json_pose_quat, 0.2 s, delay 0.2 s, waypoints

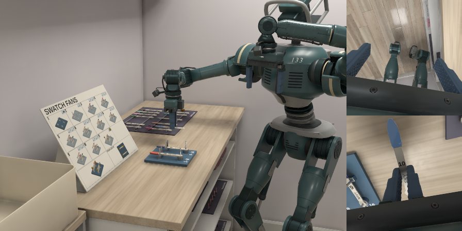R 458 -314 878, 0 0 -100, -89 -46 0, 11. L 459 122 1107, 0 0 -100, 0 -100 0, 110. Base. Camera 1706 894 1399, -69 -67 -26, -70 72 0
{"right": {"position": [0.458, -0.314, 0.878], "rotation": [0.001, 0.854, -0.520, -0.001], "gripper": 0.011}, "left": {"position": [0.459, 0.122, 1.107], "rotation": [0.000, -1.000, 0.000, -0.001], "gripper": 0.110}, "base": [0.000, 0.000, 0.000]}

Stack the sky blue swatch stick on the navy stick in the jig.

{"right": {"position": [0.523, -0.242, 0.880], "rotation": [0.001, 0.855, -0.518, 0.001], "gripper": 0.000}, "base": [0.000, 0.000, 0.001]}
